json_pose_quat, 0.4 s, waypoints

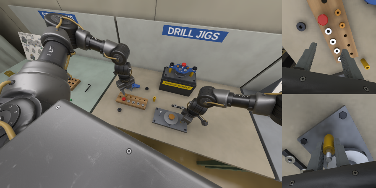R 470 -127 58, 0 1 -100, -98 20 0, 21. L 440 309 171, 0 0 -100, 89 -45 0, 51. Base. Head 27 54. Camera 115 33 710, 52 27 -81, 45 -89 0
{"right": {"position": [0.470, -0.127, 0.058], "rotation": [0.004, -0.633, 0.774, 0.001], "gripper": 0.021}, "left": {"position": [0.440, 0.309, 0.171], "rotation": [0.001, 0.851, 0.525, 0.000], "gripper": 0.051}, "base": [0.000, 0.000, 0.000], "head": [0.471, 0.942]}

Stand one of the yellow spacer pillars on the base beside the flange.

{"right": {"rotation": [0.003, -0.633, 0.774, 0.002], "gripper": 0.036}, "left": {"rotation": [0.000, 0.851, 0.525, 0.000]}}
